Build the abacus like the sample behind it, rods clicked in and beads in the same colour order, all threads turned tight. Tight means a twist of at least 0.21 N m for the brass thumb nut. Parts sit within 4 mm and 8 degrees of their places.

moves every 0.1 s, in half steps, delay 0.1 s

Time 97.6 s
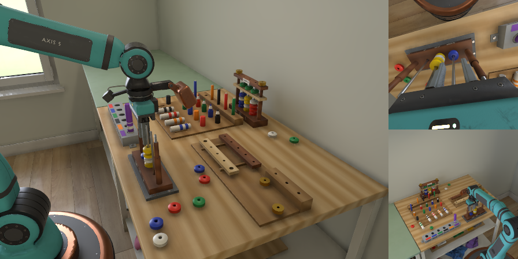C527 R461602437500600500461500592038

hold
hold
R498484501
R498466501
R500434500
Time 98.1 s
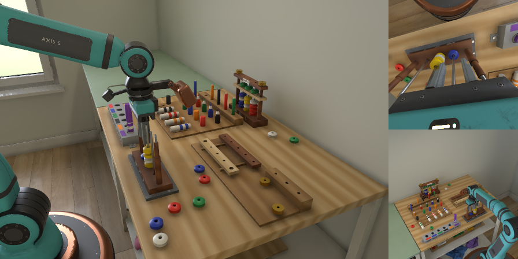C527 R461601437500600500461500592038

R499408498
R498388494500504500500
R495386485500510500500
R490408459500528500500
R487440428500548500500
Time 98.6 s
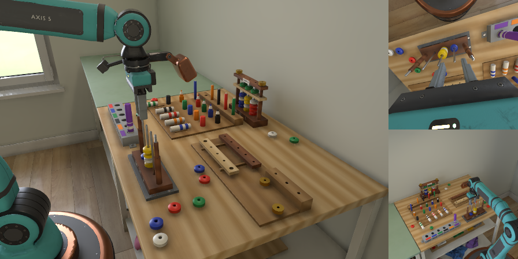C527 R460580435500600500465500594038

R488478394500570500500
R494508370500586500508
R505532358498594501500
R515546357498596501500
R527556361498594501500
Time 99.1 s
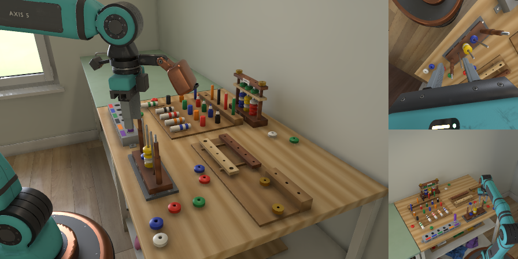C527 R460578410500600501523499597046

R537566366498592501500
R547580375496586501500
R551590386496580501500
R548602407496568501500
R540606428497554499500
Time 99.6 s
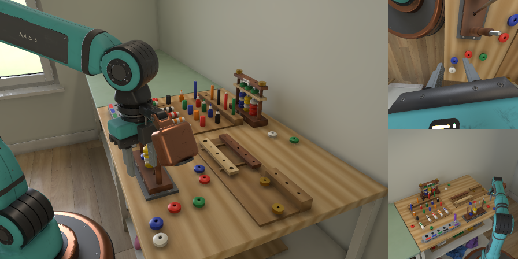C527 R469595382500600501579500561046

R527600456497534499500
R515584478497518499500
R504560492
R499536498
R498518501
